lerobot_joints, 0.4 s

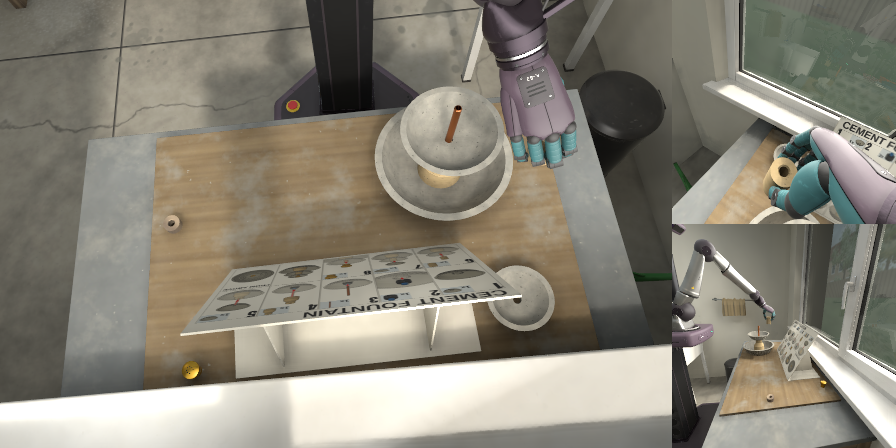R joints -5 27 27 102 -31 12 51, 544 297 274, -5 35 -94, 99 16 1, 32, tips 15 22 124, 21 69 125, 4 70 126, -13 64 122, -28 66 109. Torso joints 743. Base. Camera 876 31 871, -34 -5 -94, 2 100 -6
{"j1.pos": -5.5, "j2.pos": 27.4, "j3.pos": 26.9, "j4.pos": 102.2, "j5.pos": -30.9, "j6.pos": 12.4, "j7.pos": 50.8, "grip.pos": 34, "thumb_x.pos": 14.8, "thumb_y.pos": 22.0, "thumb_z.pos": 124.0, "index_x.pos": 21.2, "index_y.pos": 69.3, "index_z.pos": 125.2, "middle_x.pos": 3.8, "middle_y.pos": 69.6, "middle_z.pos": 125.6, "ring_x.pos": -12.5, "ring_y.pos": 63.9, "ring_z.pos": 121.6, "little_x.pos": -27.6, "little_y.pos": 65.6, "little_z.pos": 109.1, "t1.pos": 742.6, "forward.pos": 0.0, "left.pos": 0.0, "turn_left.pos": 0.0}

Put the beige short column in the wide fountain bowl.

{"j1.pos": 34.5, "j2.pos": 21.8, "j3.pos": 59.7, "j4.pos": 112.2, "j5.pos": -0.8, "j6.pos": 18.5, "j7.pos": 3.9, "grip.pos": 19, "thumb_x.pos": 15.4, "thumb_y.pos": 38.9, "thumb_z.pos": 119.9, "index_x.pos": 20.8, "index_y.pos": 59.8, "index_z.pos": 122.4, "middle_x.pos": 4.2, "middle_y.pos": 61.8, "middle_z.pos": 122.9, "ring_x.pos": -12.6, "ring_y.pos": 63.8, "ring_z.pos": 121.6, "little_x.pos": -27.6, "little_y.pos": 65.5, "little_z.pos": 109.1, "t1.pos": 742.5, "forward.pos": -0.2, "left.pos": 0.0, "turn_left.pos": 0.0}
